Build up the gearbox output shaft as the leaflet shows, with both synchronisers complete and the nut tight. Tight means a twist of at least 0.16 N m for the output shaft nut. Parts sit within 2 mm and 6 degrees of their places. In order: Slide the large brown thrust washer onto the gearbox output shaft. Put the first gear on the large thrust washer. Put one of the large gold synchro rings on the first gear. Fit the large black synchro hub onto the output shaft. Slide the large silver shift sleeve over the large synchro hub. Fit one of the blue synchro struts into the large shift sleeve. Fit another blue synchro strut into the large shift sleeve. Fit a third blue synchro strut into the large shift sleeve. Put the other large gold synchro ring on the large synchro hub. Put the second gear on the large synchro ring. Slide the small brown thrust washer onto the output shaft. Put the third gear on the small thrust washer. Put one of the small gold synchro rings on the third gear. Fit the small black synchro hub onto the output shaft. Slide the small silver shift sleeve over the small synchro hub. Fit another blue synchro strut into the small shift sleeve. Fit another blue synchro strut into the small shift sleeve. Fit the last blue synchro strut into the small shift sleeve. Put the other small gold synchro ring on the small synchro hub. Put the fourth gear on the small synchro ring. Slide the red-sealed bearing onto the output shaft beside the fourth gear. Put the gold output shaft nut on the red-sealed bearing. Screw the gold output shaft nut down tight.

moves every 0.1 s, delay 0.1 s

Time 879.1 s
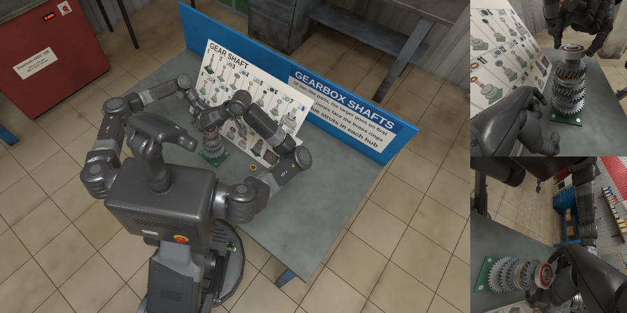C560 R476729417487592537406500467037t516511624i515582625m506543572r490541563l478539556e558726378 L464760439491586450402500518039t516490615i515416616m506456574r490460566l478461560e386711421

R498492502489500496500r500500502
R497491502488500496500r500500502l500500502
R497492501489500496500
R498493500491500497500
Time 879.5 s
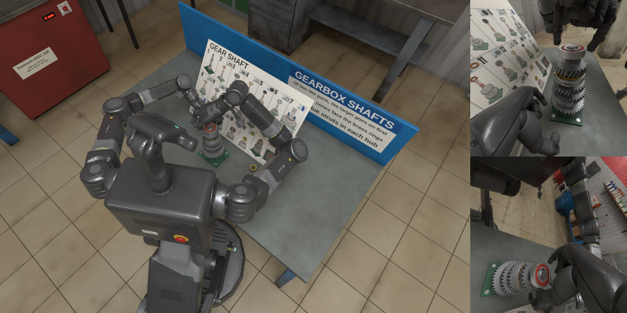C560 R475726417492597522406500467037t516511624i515582625m506544574r490541566l478539559e553722384 L464760439491586450402500518039t516490615i515416616m506456574r490460566l478461560e386711421

R499495500494500498500
R500497500497500499500l501500501
hold
hold
